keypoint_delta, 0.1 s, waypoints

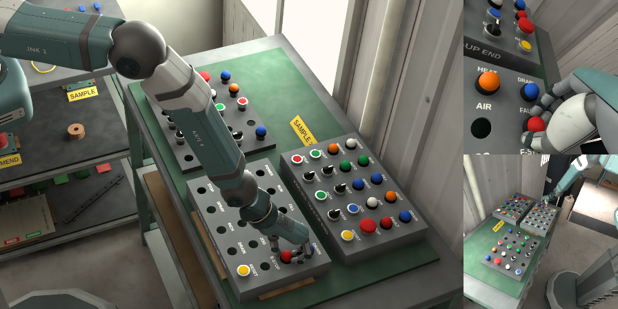R 150 1200 850, 0 100 0, 98 0 -22, 22, tips 15 26 124, 22 63 125, 4 63 125. Camera 1276, 2 72 69, 100 -2 0

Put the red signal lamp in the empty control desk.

R500500500513499497485499503t500505499i499498499m500496499
